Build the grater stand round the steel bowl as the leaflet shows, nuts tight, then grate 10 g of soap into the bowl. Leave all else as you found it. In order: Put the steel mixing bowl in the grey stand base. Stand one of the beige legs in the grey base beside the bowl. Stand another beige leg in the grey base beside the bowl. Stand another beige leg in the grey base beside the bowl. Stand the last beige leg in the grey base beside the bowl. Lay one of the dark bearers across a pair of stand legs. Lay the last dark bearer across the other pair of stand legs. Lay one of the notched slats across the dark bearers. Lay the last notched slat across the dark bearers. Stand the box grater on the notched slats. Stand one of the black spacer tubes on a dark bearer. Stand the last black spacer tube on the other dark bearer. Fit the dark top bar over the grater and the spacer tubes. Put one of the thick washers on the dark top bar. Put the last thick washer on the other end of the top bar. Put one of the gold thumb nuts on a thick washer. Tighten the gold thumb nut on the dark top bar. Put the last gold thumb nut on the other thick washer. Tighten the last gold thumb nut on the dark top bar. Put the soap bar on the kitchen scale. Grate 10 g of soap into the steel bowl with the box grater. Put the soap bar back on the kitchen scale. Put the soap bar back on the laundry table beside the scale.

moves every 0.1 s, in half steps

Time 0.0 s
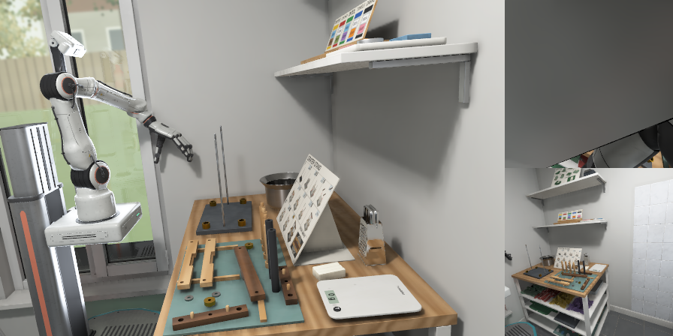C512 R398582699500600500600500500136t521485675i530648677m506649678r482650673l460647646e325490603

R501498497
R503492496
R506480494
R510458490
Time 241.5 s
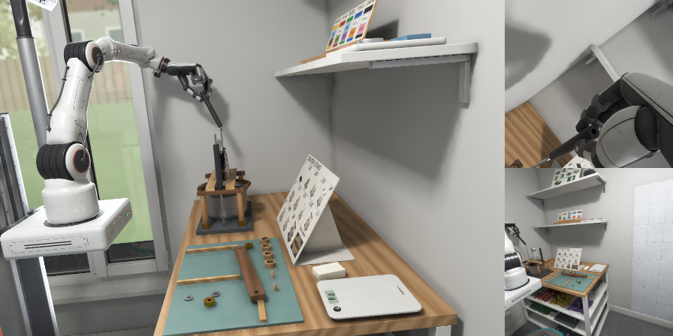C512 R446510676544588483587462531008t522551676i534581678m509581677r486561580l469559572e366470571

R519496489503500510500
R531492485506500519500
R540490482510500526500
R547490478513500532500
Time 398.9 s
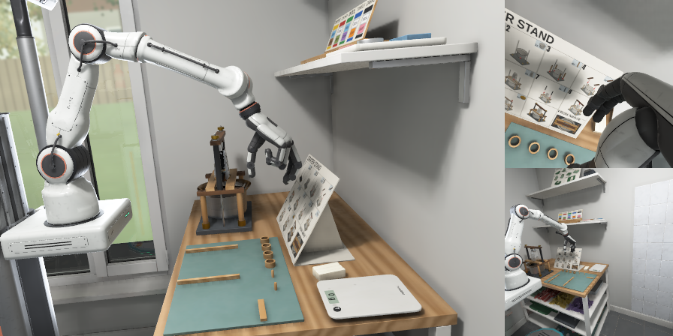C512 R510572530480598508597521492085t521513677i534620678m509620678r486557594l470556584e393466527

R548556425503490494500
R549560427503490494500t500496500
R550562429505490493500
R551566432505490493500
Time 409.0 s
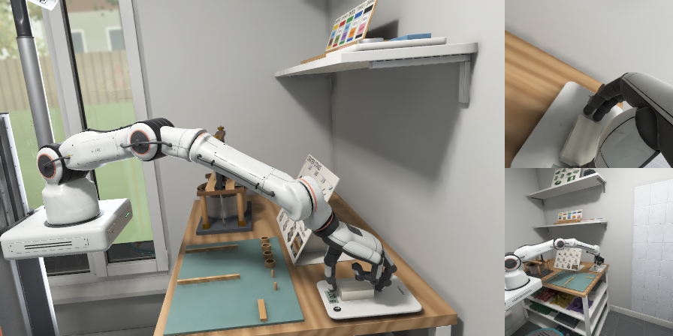C512 R555628465498599515600501504090t521511677i534622678m509623678r486557593l470555584e434530491

R498456501
R498454501501504502500t500502500i500497500m500497500
R500466500500512504500t500504500m500498499
R503486501499520507500t501513500i500493500m500494499r500501497l501501497
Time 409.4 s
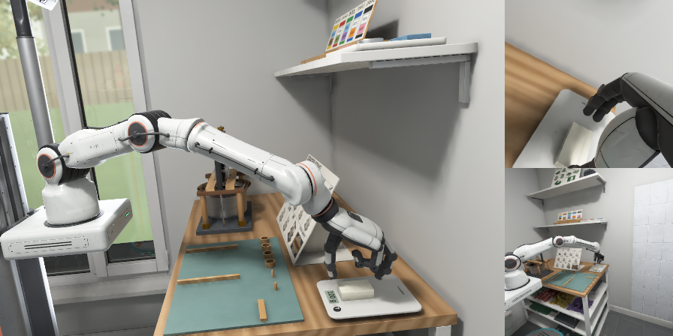C512 R555619465498599515600502500086t521513677i534619678m509621678r486557593l470555584e434525492

R504494500499526507500t500503500i500496500m500496500r500500501l501500500
R504494500501530506500t500504500i500496500m500496500r500500501
R504492500501530506500t500515498i499491500m500491499r500500498l500500498
R504492500498530505500t500503500i500496500m500496500r500500501l500500501
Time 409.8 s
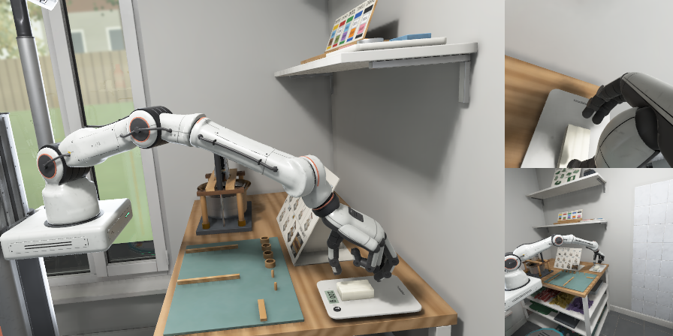C512 R556619465496598518597508478068t522523676i533612678m509614677r486557593l470556583e434523495

R504492500498528505500t500501500i500498500r500500501l500500501
R503494501499528503500t500494501i501502500m500500501
R502496499499530503500t500497500
R502494499499530503500
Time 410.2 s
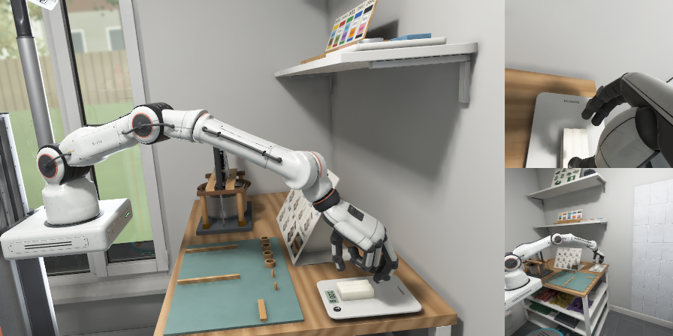C512 R558618464498598519590510457067t522522677i534611678m509611678r486557594l470556584e435521498

R500494500499528503500
R498494501498528501500
R498494501498530501500
R497496502500532500500
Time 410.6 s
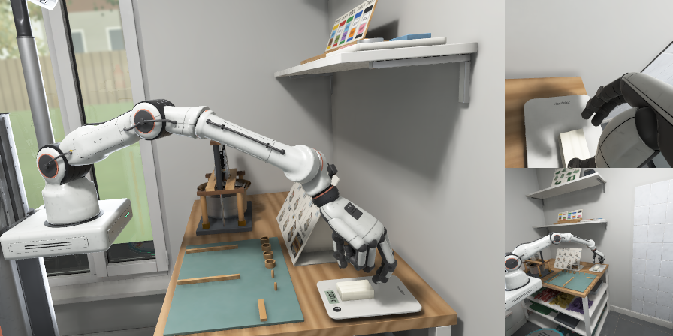C512 R558617464501598519578511438068t521522676i534611678m509611678r486557594l470556584e435519501

R497496502500532500500
R497496502498530501500
R495496503497530499500
R493498504496532497500
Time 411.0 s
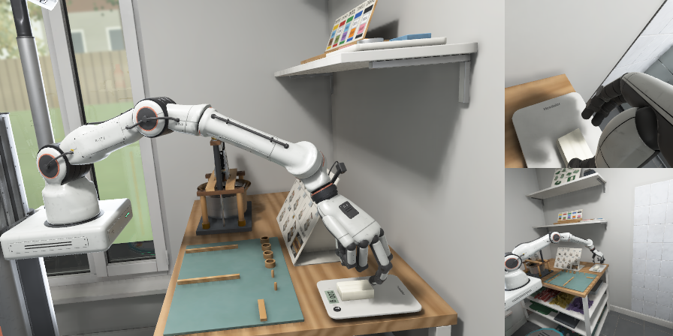C512 R558617464506598518561510421068t521522676i534611678m509611678r486557594l470556584e436517504

R493498504498534497500
R491500505498534497500
R490498506496534497500
R488498507495536496500
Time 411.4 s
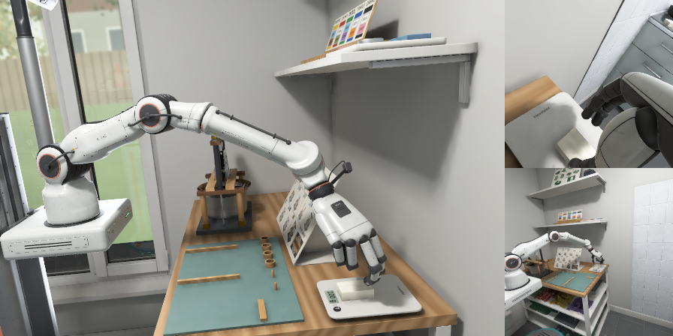C512 R557616464514598514539508408068t521522676i534611678m509611678r486557594l470556584e436516508

R488500507494536494500
R486502508493536492500
R488500507493534492500
R488502507493530492500
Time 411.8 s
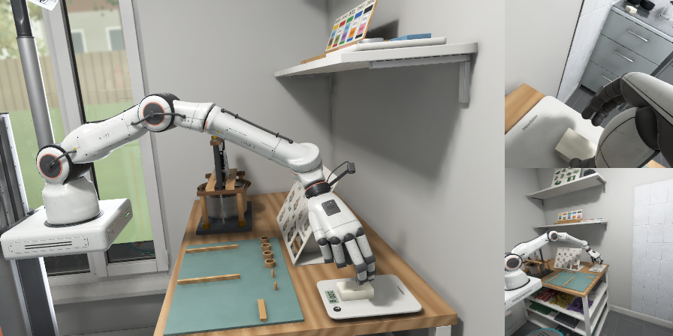C512 R556617465523597505514502401068t521522676i534611678m509611678r486557594l470556584e437515513

R491512505495518496500
R495520503499508498500
R498514501
hold
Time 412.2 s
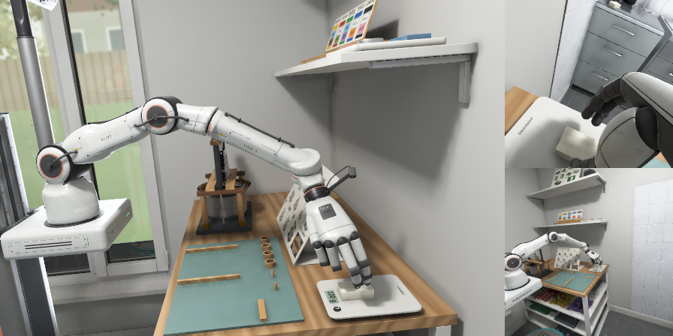C512 R555620465525597501505500400068t521522676i534611678m509611678r486557594l470556584e438518514

R496498500500500500500
hold
R498498501
hold
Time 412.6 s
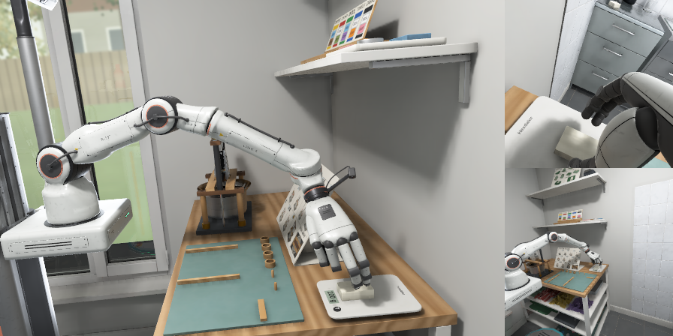C512 R555620465525597501505500400068t521522676i534611678m509611678r486557594l470556584e438517514

R498500501t500502500i500498500m500498500
R498510501t500506500r500500499
R498522501500502500500t500502500r500500501
R498534501t500505499i499497500m500497499r500500499l500500499
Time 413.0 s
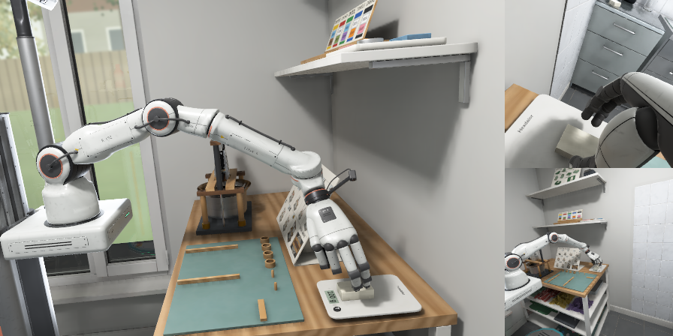C512 R555622465525597501504500400063t522525677i534609678m509609678r486557593l470556584e439519514

R498538501t500499500i500499500m500501500r500500501l500500501
R497536499m500501500
R497526499i500501500
R497512499
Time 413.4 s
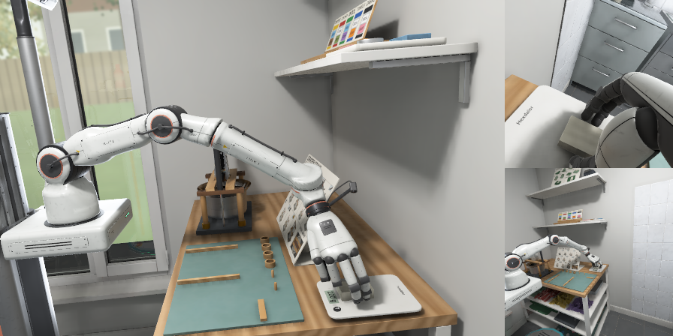C512 R555630465525597501504500400063t521525676i534608678m509609677r486557594l470556585e440524514

Rt500499500l500500499
Rm500501501
Rt500503500i500498500m500499501
Rt500505500i500496500m500496501l501500500
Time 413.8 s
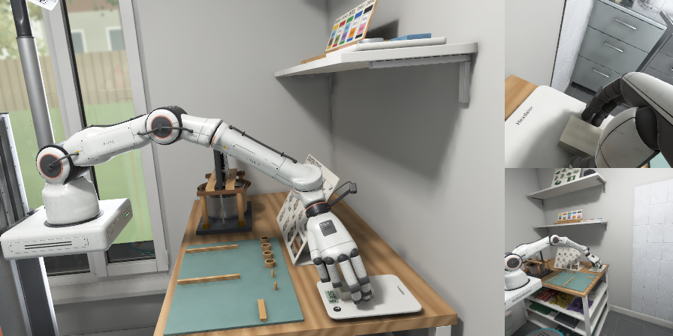C512 R555630465525597500504499400062t521525676i533608678m509608677r486557594l469556584e440524514

Rt500505500i500496500
Rt500504500i500496500m500495500
R497504504t500504500i500496500m500495500
Ri500496500m500495500
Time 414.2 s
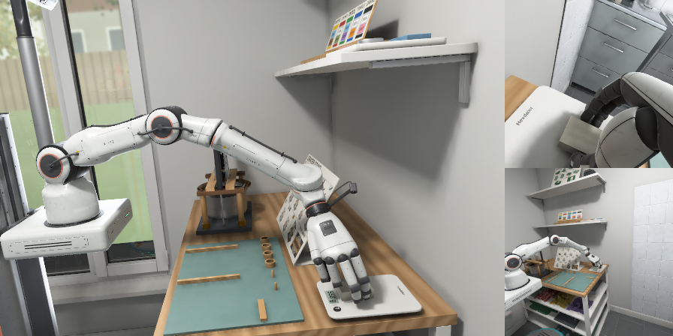C512 R555630465525597500504499400053t522530677i533603678m509605678r486557594l470556585e440524514

Rt500504500i500496500m500495500
Rt500504500i500500501m500495500
Rt500499500i500501500
Rt500506499i500496499m500498499r500500499
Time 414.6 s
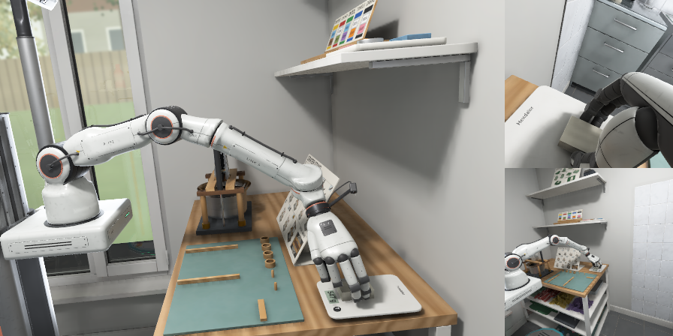C512 R555630465525597500504499400048t522532677i534602678m509601678r486557594l470556585e440524514

Rt501520496i499489498m499492498r500500496l500500497
Rt503533491i498484497m499486496l501500496
Rt503535490i498483496m499484495r500500496
Rt504535489i498481495m499482494r500500496l501501496
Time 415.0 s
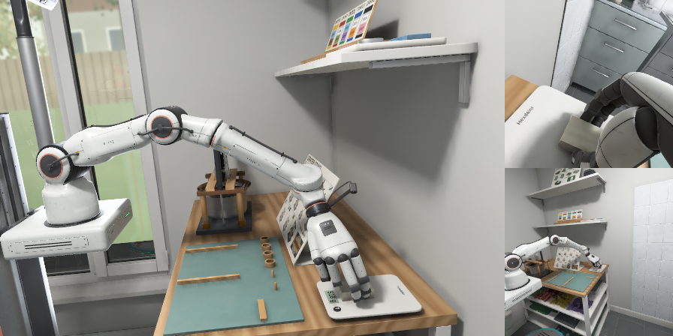C512 R555630465525597500504499400044t521535676i533600678m509600677r486557591l470556581e440525514

Rr500500496
Rr500501496l500501497
Rr500501496l500501497
R496500500
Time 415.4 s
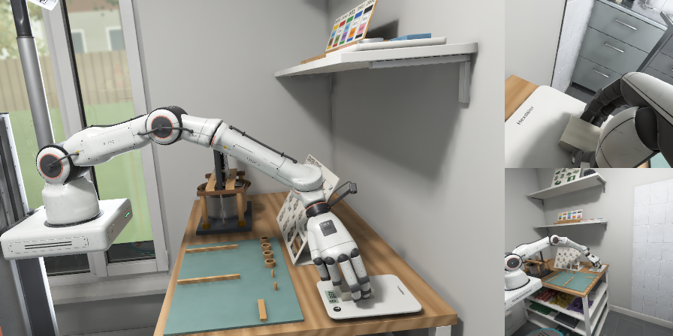C512 R555630465525597500504499400044t521535676i534600678m509600677r487557585l470557577e440525514

R496488500r499501496l500501497
R495472503
R487452514500502500500
R474442528r500502498l500501498
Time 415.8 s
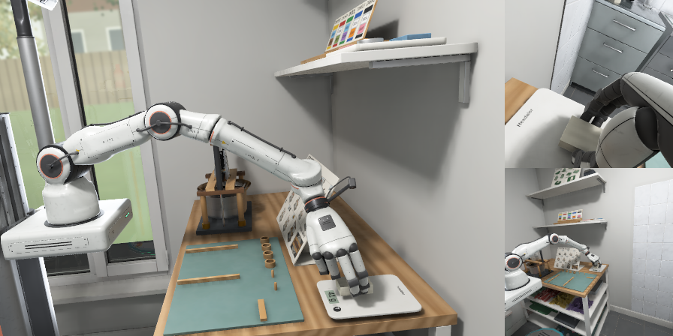C512 R554626467525597501504500400044t521535676i534600678m509600677r486558581l469558574e439520515

R454444549499504503500
R439452566498504505500
R431458577499504507500r499502499
R429460578
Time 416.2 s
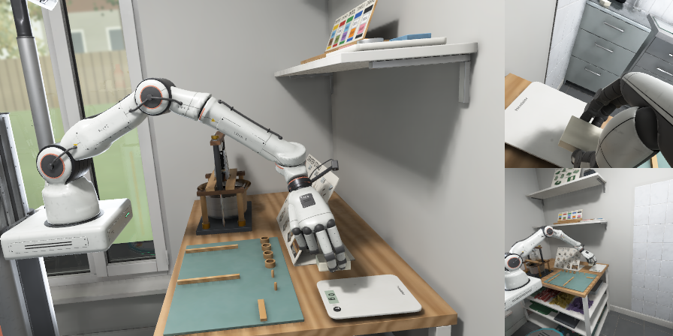C512 R542615480523597499501499400044t521535676i534600678m509600677r486560580l469559572e432503522

R428464577501502506500
R425464579499502507500
R427464578499504507500
R427466578
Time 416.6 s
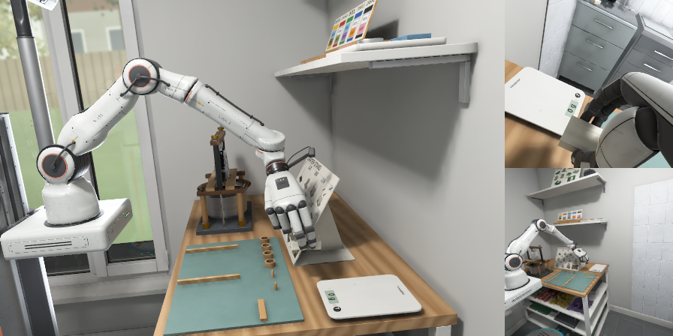C512 R527607497521598498499498400044t521535676i534600678m509600677r485561579l469559572e423489530

R424468577
R422468578500502504500
R424468577
R424468577
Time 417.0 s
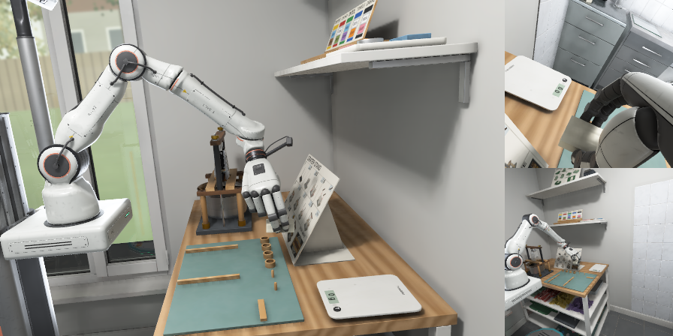C512 R511601513520598497498498400044t521535676i534600678m509600677r485561579l469559572e411478537

R421468576499500503500
R421468576
R421470576
R422470573
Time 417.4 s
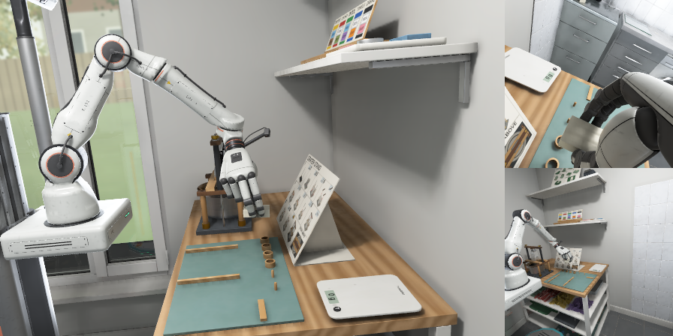C512 R495594530520598496498497400044t521535676i534600678m509600677r485561579l469559572e399471542

R420470574499500503500
R421470576
R422470578
R423472575
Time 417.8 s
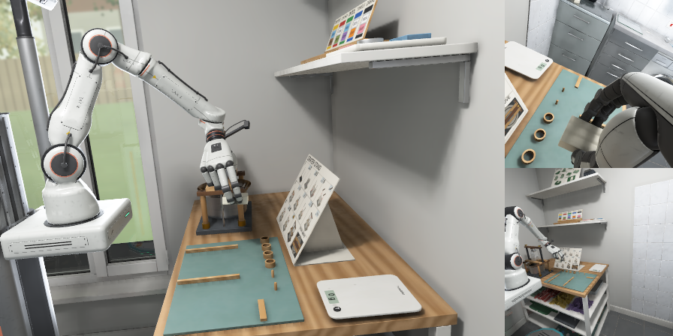C512 R479588547520598495498495400044t521535676i534600678m509600677r485561579l469559572e388466545

R424472577
R425472579501498502500
R426472580
R430472583502498503500
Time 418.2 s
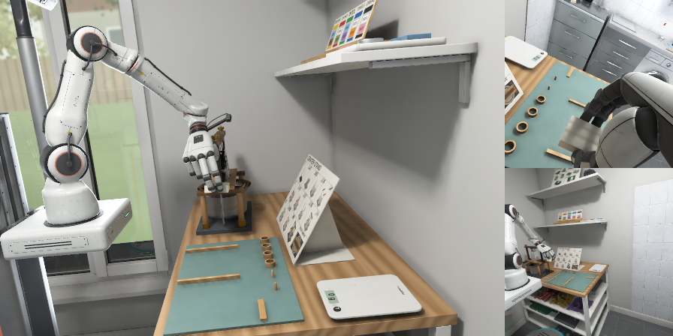C512 R463582564520598495498495400044t521535676i534600678m509600677r485561579l469559572e379463547

R436472586
R441472590502498503500
R445472595
R454472599504498503500
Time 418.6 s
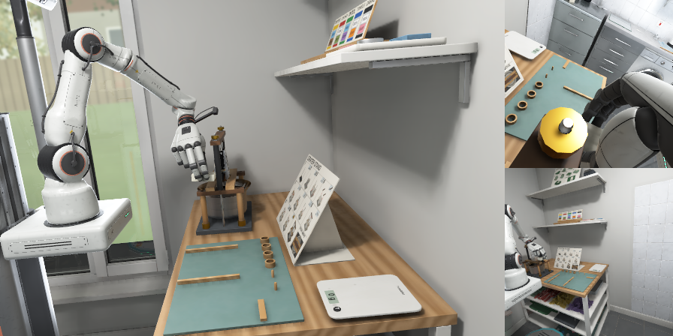C512 R450576584520598495499495400044t521535676i534600678m509600677r485561579l469559572e375464552

R464474600
R468474603503498501500
R473476604503496501500
R481476605
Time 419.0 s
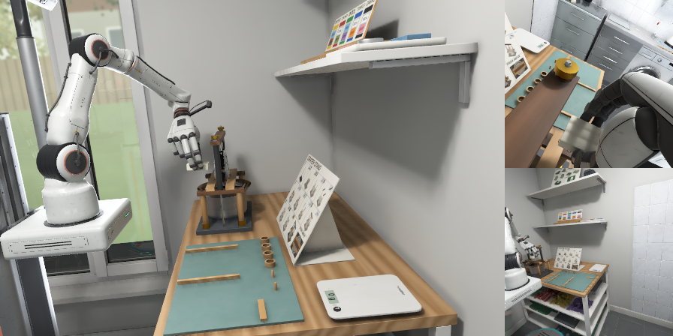C512 R443570606520598496501495400044t521535676i534600678m509600677r485561579l469559572e376467562

R486476606504498500500
R489476607
R492480596504500500500
R498484583
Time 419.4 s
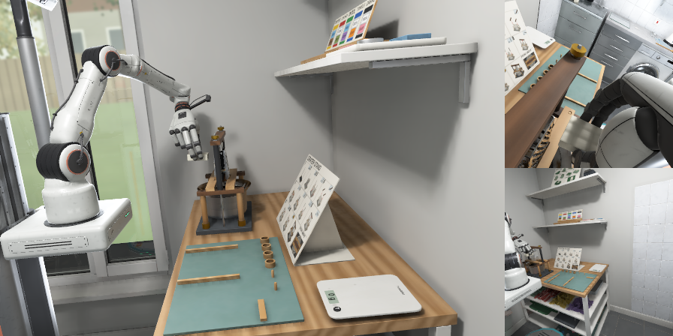C512 R441566626520598496501496400044t521535676i534600678m509600677r485561579l469559572e379475575

R514492549504500500500
R525498516
R520498498
R506496499
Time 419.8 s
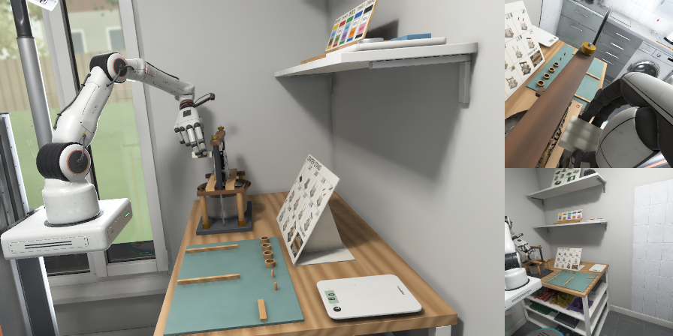C512 R445565635520598498500497400044t521535676i534600678m509600677r485561579l469559572e381479580

hold
hold
hold
hold
R500498496
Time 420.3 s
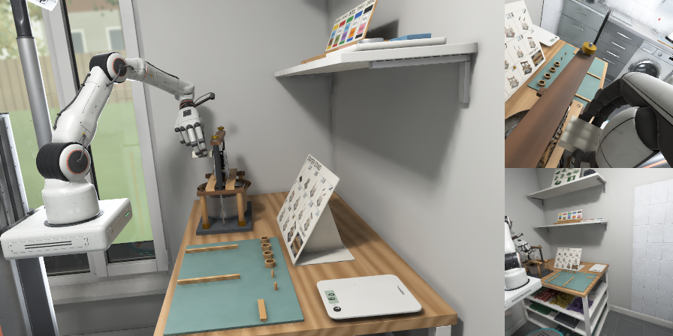C512 R445565635520598498500498400044t521535676i534600678m509600677r485561579l469559572e381479580

hold
R500498496
hold
hold
R503498498
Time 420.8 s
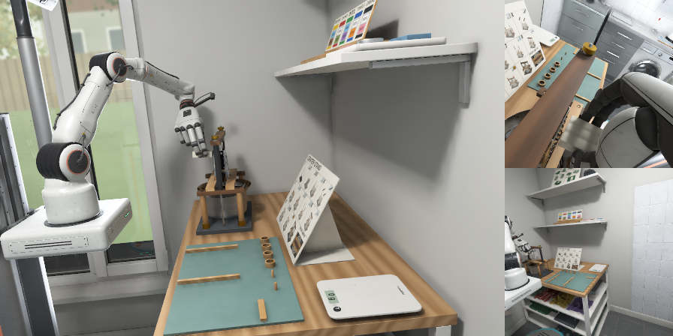C512 R445565635520598498500498400044t521535676i534600678m509600677r485561579l469559572e381479579

R510496497501498502500
R512496498502498503500
R512498498
R510500497
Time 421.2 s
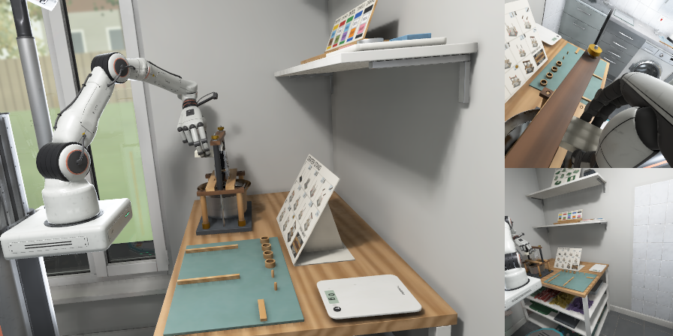C512 R448565635518598499501499400044t521535676i533600678m509600677r485561579l469559572e383480579

R508512498
R505576497
R501624497
R505532497
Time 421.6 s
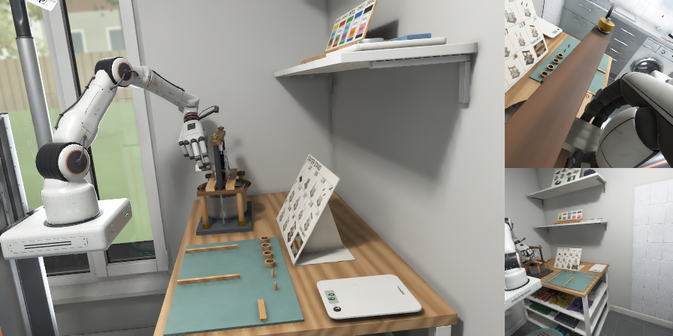C512 R447581635518598498501498400044t520535676i533599678m508600677r485561579l469559572e384483583

R511414499
R509466495
R503578496500498500500
R506528499
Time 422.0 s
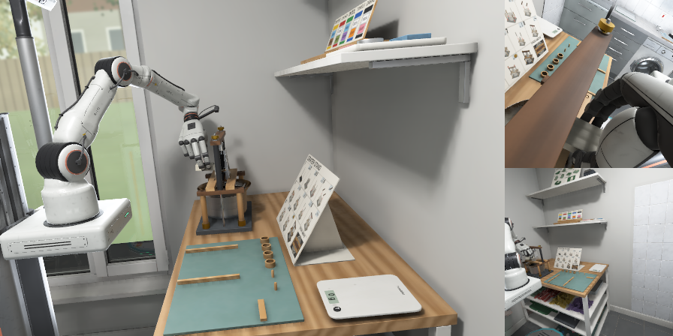C512 R447581635518598498501498400044t520535676i533599678m508600677r485561579l469559572e384483582

R512418500
R510464497
R502590495
R501608497
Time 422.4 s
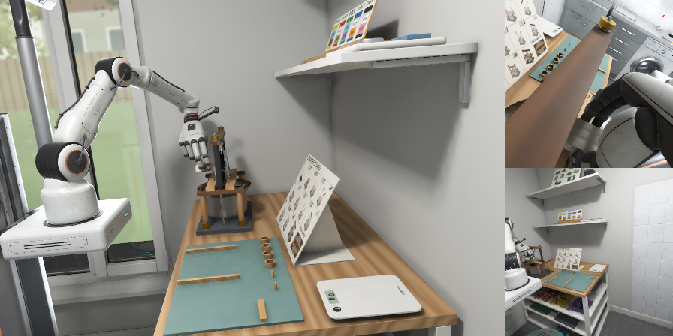C512 R447583635518598498501498400044t520535676i533599678m508600677r485561579l469559572e384483583

R503540498
R505500497
hold
hold
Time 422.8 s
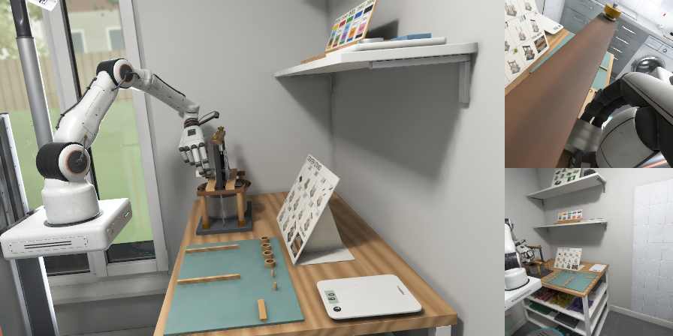C512 R447585635518598499501499400044t520535676i533599678m508600677r485561579l469559572e385484584

R501486497
R496470497
R496440497
R499416498
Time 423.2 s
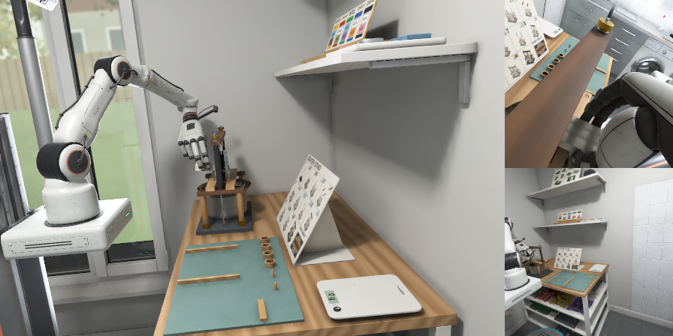C512 R447576635518598499502499400044t521535676i533599678m509600677r485561579l469559572e384482582

R501416497
R501432497
R500460500t503536489m500483495
hold
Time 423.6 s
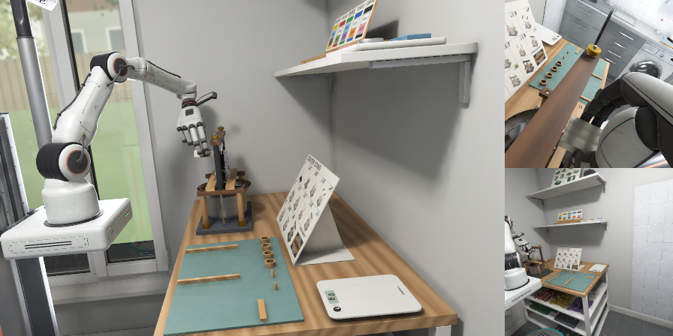C512 R447564635518598499502499400044t521535676i534599678m509600677r485561579l469559572e382479579

R499500498
hold
R500498496
R507498496
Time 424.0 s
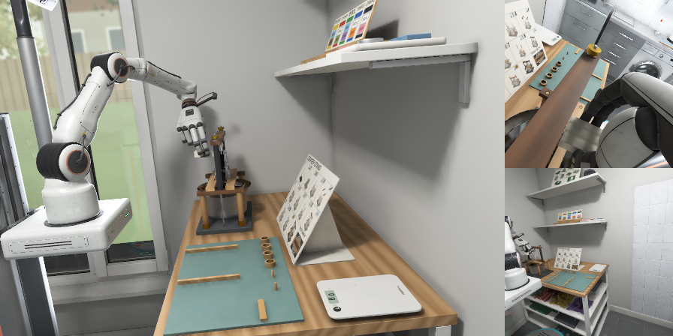C512 R447565635518598499502499400044t521535676i534599678m509600678r485561579l469559572e382479579

R512512498
R506578499
R501624497
R507530496
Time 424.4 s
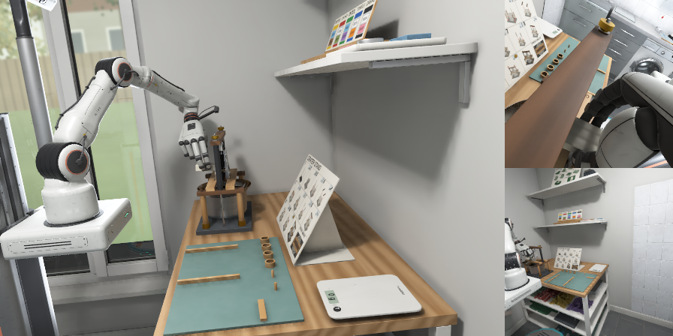C512 R447581635518598497501497400044t520535676i533599678m509600678r485561579l469559572e384483583

R511414496
R509466495
R503578496
R507532501
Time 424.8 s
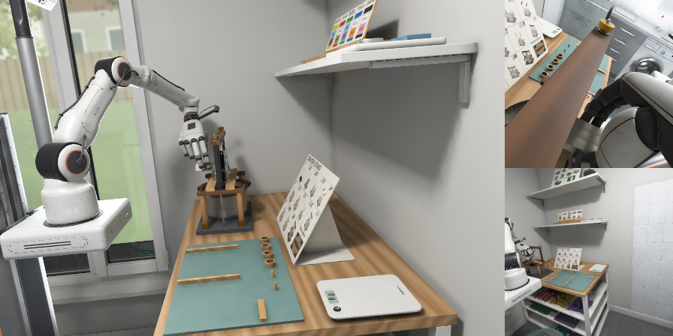C512 R447581634518598498501498400044t520535676i533599678m509600678r485561579l469559572e384483582

R512418500
R510466497
R503576496
R506528499
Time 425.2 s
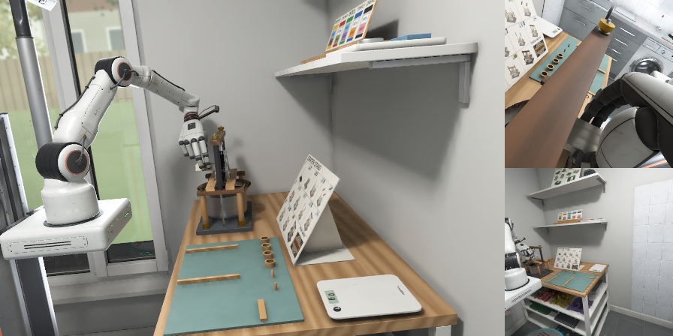C512 R447579635518598499501499400044t520535676i533599678m509600678r485561579l469559572e384483582

R511418499
R509466495
R503578496
R506530499
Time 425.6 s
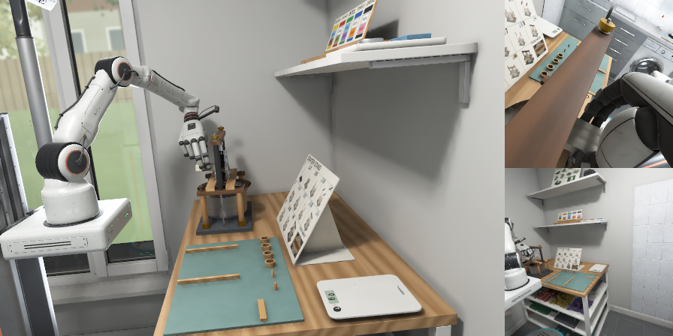C512 R447581634517598498501498400044t520535676i533599678m509600678r485561579l469559572e384483582

R512416500
R510466497
R503578496
R506528499
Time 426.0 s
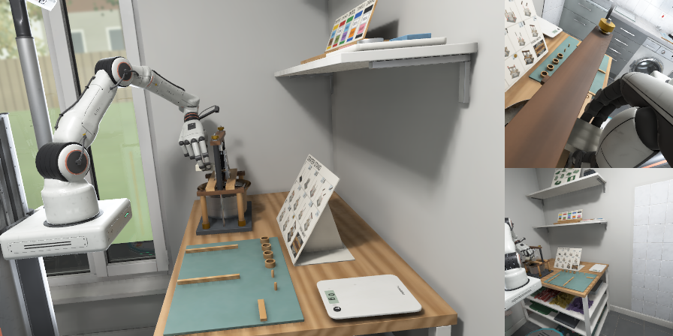C512 R447581635518598498501498400044t520535676i533599678m509600678r485561579l469559572e384483582

R511416499
R509464495
R503578496
R504530500
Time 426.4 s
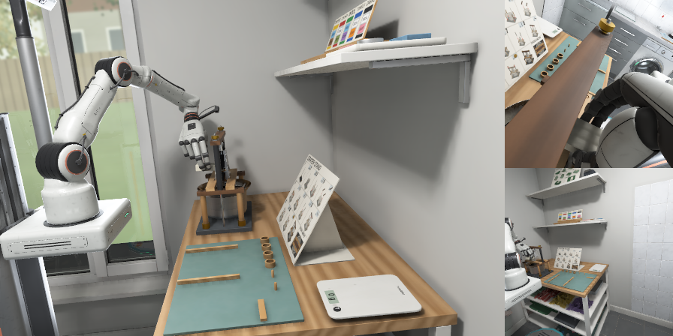C512 R447581634518598498501498400044t520535676i533599678m509600678r485561579l469559572e384483582

R512416500
R507468496
R503580496
R506528499
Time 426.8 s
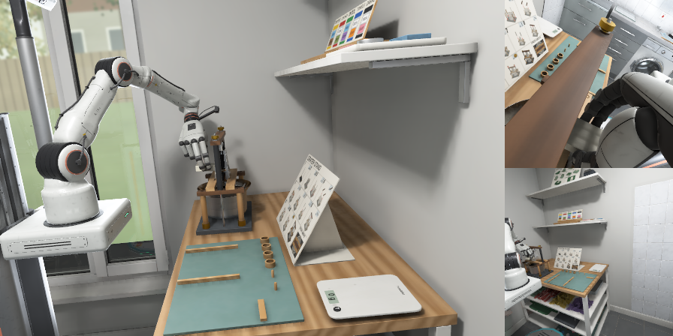C512 R447581634517598498501498400044t520535676i533599678m509600678r485561579l469559572e384483583

R512414500
R507464496
R502578495
R506530499
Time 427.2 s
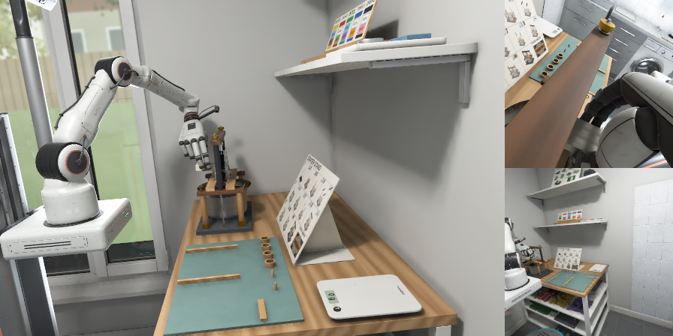C512 R447581634518598498501498400044t520535676i533599678m509600678r485561579l469559572e384483582

R512416500
R508468498
R502580495
R506528499
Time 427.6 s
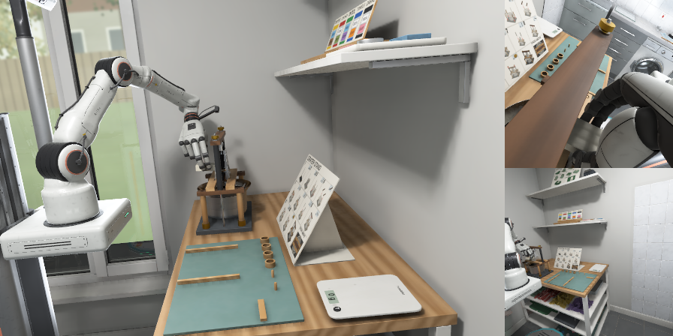C512 R447581634518598498501498400044t520535676i533599678m509600678r485561579l469559572e384483582

R512416500
R508464498
R502578495
R506528499
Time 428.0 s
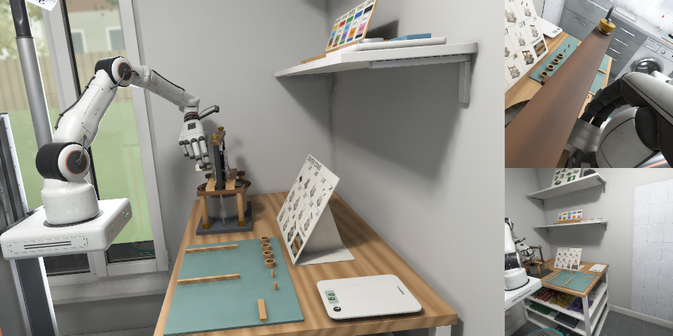C512 R447579634518598499501499400044t520535676i533599678m509600678r485561579l469559572e384483582

R511418499
R507466496
R502580495
R504528500
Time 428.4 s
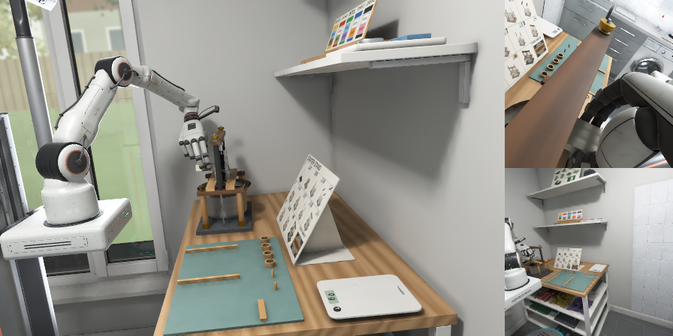C512 R447581634518598498501498400044t520535676i533599678m509600678r485561579l469559572e384483582

R510416501
R508466498
R502580495
R506530499
